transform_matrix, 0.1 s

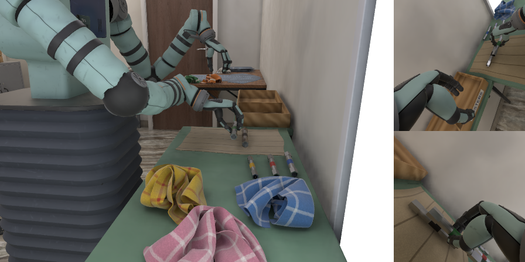R 469 71 49, 46 -1 -89, 89 -1 46, 11, tips 12 23 104, 16 46 105, 4 47 105. L 394 347 193, 0 0 -100, -90 43 0, 39, tips 13 -13 104, 18 -66 105, 4 -65 105. Base. Camera 482 -786 297, -14 95 -29, 99 14 -1
right matrix: 0.017 0.887 0.462 0.469 1.000 -0.014 -0.011 0.071 -0.003 0.462 -0.887 0.049; gripper: 0.011; thumb: 0.012 0.023 0.104; index: 0.016 0.046 0.105; middle: 0.004 0.047 0.105
left matrix: -0.430 -0.903 -0.003 0.394 -0.903 0.430 -0.003 0.347 0.004 0.001 -1.000 0.193; gripper: 0.039; thumb: 0.013 -0.013 0.104; index: 0.018 -0.066 0.105; middle: 0.004 -0.065 0.105
base: 0.000 0.000 0.000

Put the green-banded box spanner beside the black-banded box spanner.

right matrix: -0.009 0.867 0.499 0.479 1.000 0.007 0.006 0.100 0.002 0.499 -0.867 0.036; gripper: 0.000; thumb: 0.014 0.039 0.100; index: 0.016 0.035 0.101; middle: 0.004 0.041 0.103
left matrix: -0.431 -0.903 -0.003 0.394 -0.903 0.431 -0.004 0.347 0.005 0.001 -1.000 0.193; thumb: 0.013 -0.014 0.104; index: 0.018 -0.065 0.105
